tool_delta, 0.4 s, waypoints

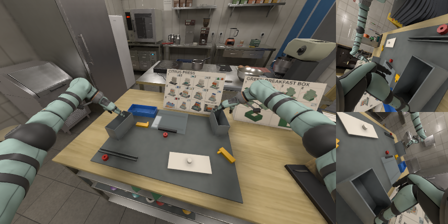R 316 413 508, 3 94 33, -99 -1 10, 55, tips 13 -7 104, 13 85 105, 6 37 62. L -292 411 487, 13 94 32, -93 1 37, 55, tips 13 7 104, 12 -86 105, 5 -37 62. Base. Camera 548, 0 63 78, 100 0 0

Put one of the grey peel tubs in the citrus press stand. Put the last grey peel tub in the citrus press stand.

R516501543501499500500t500500500i500500500m500500500 L520496545499500500500t499500500i500500500m500500500 B500500500
